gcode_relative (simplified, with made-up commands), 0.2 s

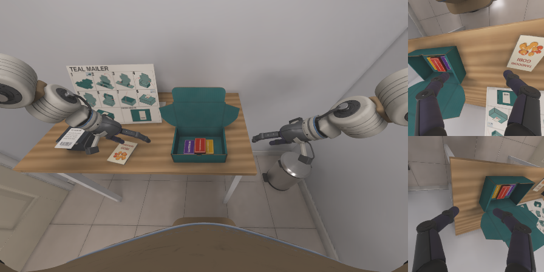R 377 -215 1041, 36 39 -85, -13 92 37, 65, tips 0 -41 146, 0 41 146. L 395 266 1020, 24 -29 -92, 15 95 -26, 106, tips 0 62 146, 0 -61 147. Base. Head 0 52. Camera 92 0 1434, 62 0 -79, 0 -100 0

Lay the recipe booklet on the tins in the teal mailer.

T1 G91 G1 X0.4 Y0.4 Z-0.1 A0.0 B0.0 C0.0 S64.9
T2 G91 G1 X13.1 Y36.6 Z-13.9 A4.9 B3.5 C-1.6 S107.2
